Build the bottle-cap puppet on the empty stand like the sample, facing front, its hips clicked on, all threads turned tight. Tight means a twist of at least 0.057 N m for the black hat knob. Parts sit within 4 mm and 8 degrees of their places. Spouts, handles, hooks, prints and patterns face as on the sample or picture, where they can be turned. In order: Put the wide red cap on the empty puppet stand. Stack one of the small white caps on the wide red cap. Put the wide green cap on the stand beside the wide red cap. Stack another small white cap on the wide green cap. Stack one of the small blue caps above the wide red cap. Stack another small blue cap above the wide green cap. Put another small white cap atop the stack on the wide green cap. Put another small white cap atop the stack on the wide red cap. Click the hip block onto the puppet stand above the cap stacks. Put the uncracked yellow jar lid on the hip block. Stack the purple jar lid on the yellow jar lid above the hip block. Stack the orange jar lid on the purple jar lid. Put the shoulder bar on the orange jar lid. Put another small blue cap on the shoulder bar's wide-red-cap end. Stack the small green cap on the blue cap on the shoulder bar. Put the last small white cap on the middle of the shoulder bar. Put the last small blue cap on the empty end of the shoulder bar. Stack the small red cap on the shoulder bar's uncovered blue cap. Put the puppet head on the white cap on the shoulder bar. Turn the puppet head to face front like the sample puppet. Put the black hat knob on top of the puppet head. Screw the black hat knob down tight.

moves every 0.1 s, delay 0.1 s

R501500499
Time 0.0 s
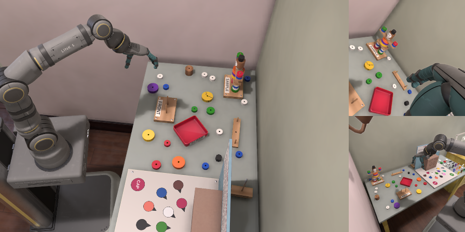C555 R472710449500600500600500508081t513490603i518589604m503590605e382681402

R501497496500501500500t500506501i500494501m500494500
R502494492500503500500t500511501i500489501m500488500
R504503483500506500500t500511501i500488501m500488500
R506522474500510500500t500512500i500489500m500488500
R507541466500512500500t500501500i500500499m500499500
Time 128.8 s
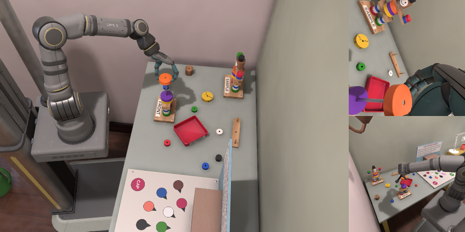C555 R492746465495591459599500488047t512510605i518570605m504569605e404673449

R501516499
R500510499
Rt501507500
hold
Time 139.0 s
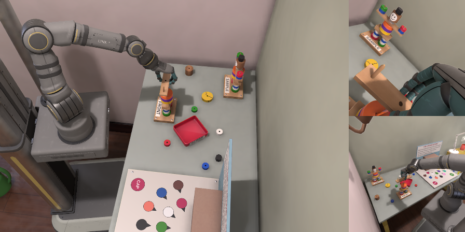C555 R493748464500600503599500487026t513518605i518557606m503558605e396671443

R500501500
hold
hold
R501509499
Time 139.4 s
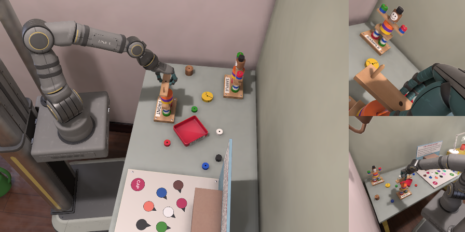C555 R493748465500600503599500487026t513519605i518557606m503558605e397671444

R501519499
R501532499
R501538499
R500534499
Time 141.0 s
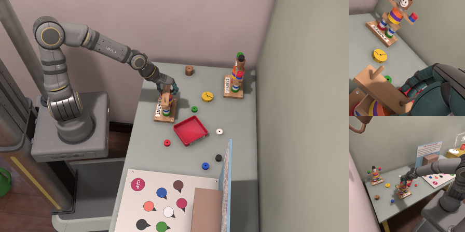C555 R493764465500600503599500487039t512514605i518565605m503565605e403673450

hold
R501489499i500499500
R502479497t500499499i499500500
R507469488500502500500i499500500
R514469475500505500500t500499500i500501500
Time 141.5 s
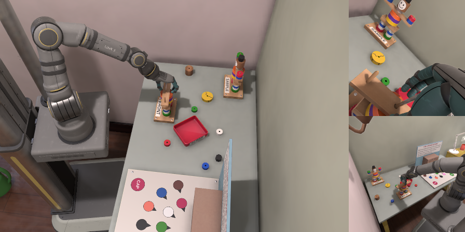C555 R493760464500600503599500487038t513514604i517565605m503565605e402673448

R523478459500508500500i501500500
R529489448499510500500
R533497440499512500500
R535499439499513500500
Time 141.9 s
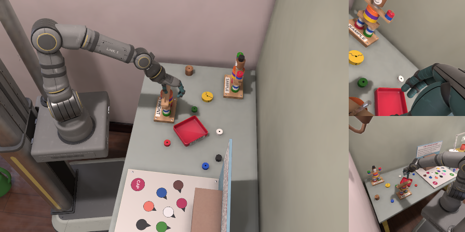C555 R501753451501600503598500478039t512513605i518565605m503565605e404671443

R535500439499513500500
R535500439499512500500
R534500438499512500500
R535500437499512500500
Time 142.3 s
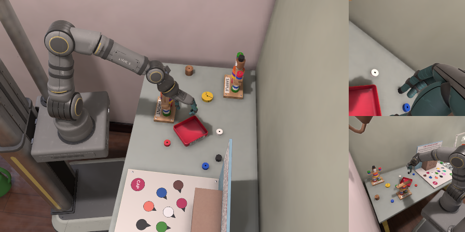C555 R513753430501600502593500464039t512513605i518565605m503565605e415671441

R534500437499513500500
R535501437499513500500
R534502438499513500500
R532506442499512500500
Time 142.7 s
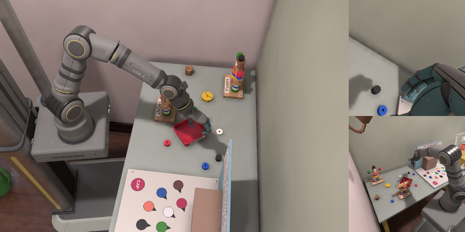C555 R525753409500600501587500450039t512513605i518565605m503565605e429675440

R523520457
R513537475500505499500
R505550490
R501555496
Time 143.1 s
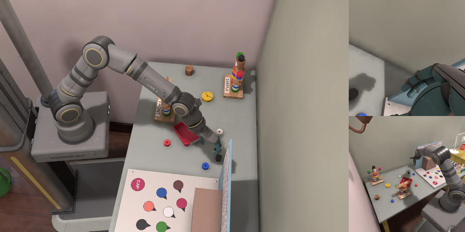C555 R532761395500600500582500442039t512513605i518565605m503565605e443682437

R500556498
R499555499
R500548500
R500537500
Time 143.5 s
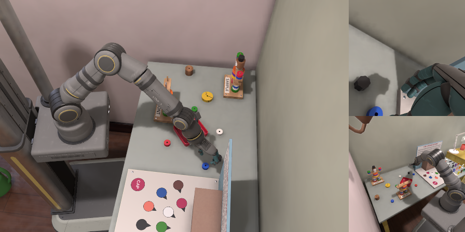C555 R533781395500600500581500442039t512513605i518565605m503565605e450689436

R500522500
hold
hold
hold
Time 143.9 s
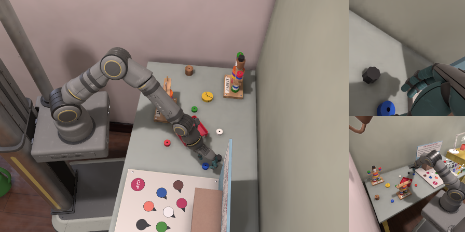C555 R533788395500600500581500442039t512513605i518565605m503565605e454693436

R500505500
R499510500
R499517500
R499519500t500503500i500497500m500498501
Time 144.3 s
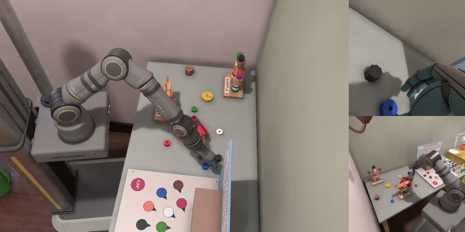C555 R532790395501600500581500442039t512513605i518565605m503565605e455694436

R500519500t500505500i500495500m500496501
R500516500t500505500m500496500
R500511500t500505500i500495500m500494500
Rt500505500i500495500m500494500
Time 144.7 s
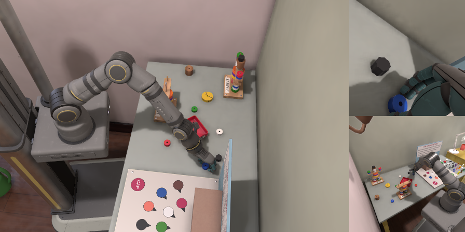C555 R532797395500600500581500442031t513517605i518561605m503561605e457697435

R500501499t500505500i500495500m500495500
Rt500505500i500495500m500494500
Rt500501500i500495500m500494500
R500499500t500505498i499498499m500499499
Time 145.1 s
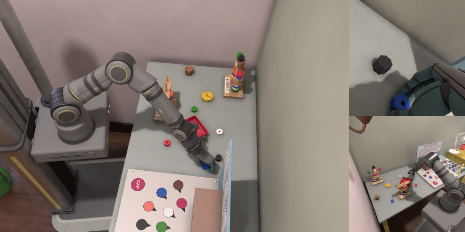C555 R532797395501600500581500442023t513520605i518556606m503556606e458698435

R500491502t501508498i499498499m500499499
R500481507500498500500t501509498m500500499
R499471521500494500500t500509498i500496499m500497499
R497467536500489500500t500508499i500495499
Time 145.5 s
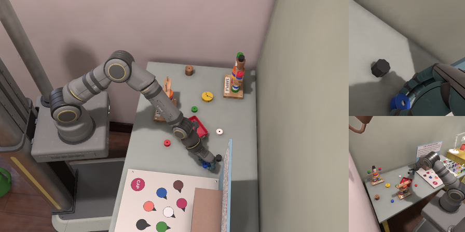C555 R532794396501600500582500443022t513521604i518556605m503556606e457696435

R495466549500485500500
R494468555500483500500
R492470558500482501500
R489470558500482501500
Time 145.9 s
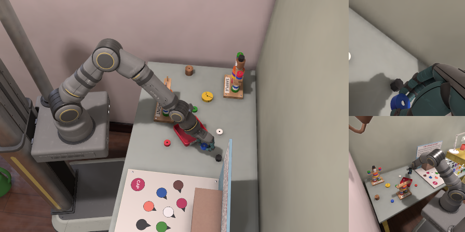C555 R531782413501600500591499458022t513521605i518556605m503556606e448688439

R486470557500481501500
R483469556500481500500
R481470555501481500500
R478469554501482500500
